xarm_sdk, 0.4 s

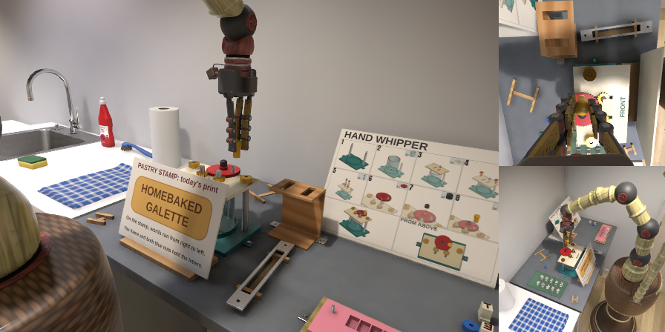R 564 -51 240, -1 0 -100, -100 1 1, 21. Base. Camera -62 -515 448, 78 53 -33, 57 -82 3
arm.set_servo_cartesian([564.4, -51.3, 240.1, 179.6, -0.1, -90.3])
arm.set_gripper_position(137)
base.move(0.0, 0.0, 0.0)

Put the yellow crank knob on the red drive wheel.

arm.set_servo_cartesian([563.1, -50.7, 235.3, 179.4, 0.0, -90.4])
arm.set_gripper_position(1)
base.move(0.3, 0.0, 0.0)
